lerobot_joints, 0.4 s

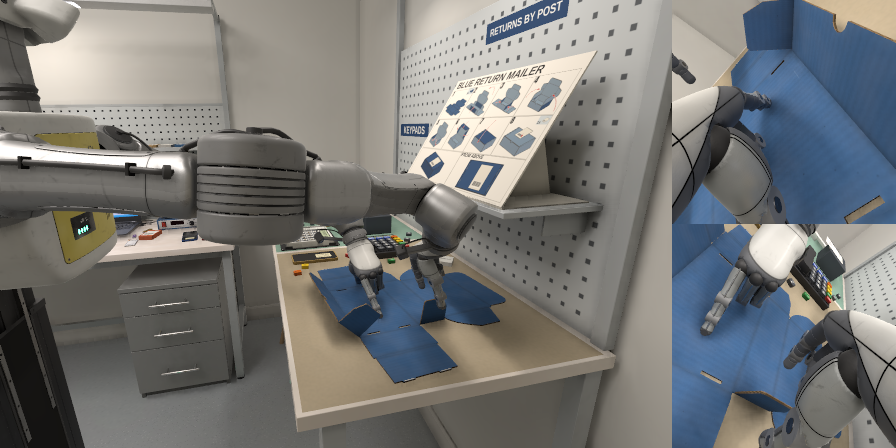R joints 79 44 -80 71 117 -46 -60, 780 -130 83, 23 1 -97, 6 100 2, 47, tips 12 9 134, 17 96 136, 7 47 80, -11 43 71. L joints 53 30 -52 87 69 -60 -33, 692 22 -2, 18 3 -98, -10 100 1, 104, tips 6 35 120, 25 -144 116, 6 -43 69, -11 -41 63. Torso joints 727. Base. Camera 453 -728 425, 20 94 -28, 98 -21 -2
{"right_j1.pos": 79.3, "right_j2.pos": 43.8, "right_j3.pos": -80.0, "right_j4.pos": 70.7, "right_j5.pos": 116.8, "right_j6.pos": -45.9, "right_j7.pos": -60.5, "right_grip.pos": 45, "right_thumb_x.pos": 11.7, "right_thumb_y.pos": 8.5, "right_thumb_z.pos": 133.8, "right_index_x.pos": 16.6, "right_index_y.pos": 95.6, "right_index_z.pos": 135.8, "right_middle_x.pos": 6.6, "right_middle_y.pos": 47.0, "right_middle_z.pos": 80.3, "right_ring_x.pos": -10.7, "right_ring_y.pos": 43.5, "right_ring_z.pos": 71.4, "left_j1.pos": 53.3, "left_j2.pos": 29.5, "left_j3.pos": -52.1, "left_j4.pos": 87.3, "left_j5.pos": 69.2, "left_j6.pos": -60.4, "left_j7.pos": -32.8, "left_grip.pos": 100, "left_thumb_x.pos": 5.9, "left_thumb_y.pos": 34.9, "left_thumb_z.pos": 120.3, "left_index_x.pos": 25.3, "left_index_y.pos": -144.3, "left_index_z.pos": 116.3, "left_middle_x.pos": 5.8, "left_middle_y.pos": -43.4, "left_middle_z.pos": 69.2, "left_ring_x.pos": -10.6, "left_ring_y.pos": -40.6, "left_ring_z.pos": 63.4, "t1.pos": 727.3, "forward.pos": 0.0, "left.pos": 0.0, "turn_left.pos": 0.0}

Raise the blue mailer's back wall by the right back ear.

{"right_j1.pos": 78.5, "right_j2.pos": 39.0, "right_j3.pos": -76.9, "right_j4.pos": 61.9, "right_j5.pos": 118.6, "right_j6.pos": -51.6, "right_j7.pos": -67.3, "right_grip.pos": 35, "right_thumb_x.pos": 13.0, "right_thumb_y.pos": 14.0, "right_thumb_z.pos": 133.8, "right_index_x.pos": 16.7, "right_index_y.pos": 87.2, "right_index_z.pos": 135.0, "right_middle_x.pos": 6.6, "right_middle_y.pos": 47.0, "right_middle_z.pos": 80.4, "right_ring_x.pos": -10.6, "right_ring_y.pos": 43.5, "right_ring_z.pos": 71.5, "left_j1.pos": 53.0, "left_j2.pos": 28.6, "left_j3.pos": -52.8, "left_j4.pos": 85.5, "left_j5.pos": 69.0, "left_j6.pos": -59.9, "left_j7.pos": -33.5, "left_grip.pos": 94, "left_thumb_x.pos": 6.8, "left_thumb_y.pos": 25.2, "left_thumb_z.pos": 127.0, "left_index_x.pos": 25.4, "left_index_y.pos": -134.1, "left_index_z.pos": 124.5, "left_middle_x.pos": 5.8, "left_middle_y.pos": -44.2, "left_middle_z.pos": 69.7, "left_ring_x.pos": -10.6, "left_ring_y.pos": -40.6, "left_ring_z.pos": 63.3, "t1.pos": 726.2, "forward.pos": 0.0, "left.pos": 0.0, "turn_left.pos": 0.0}
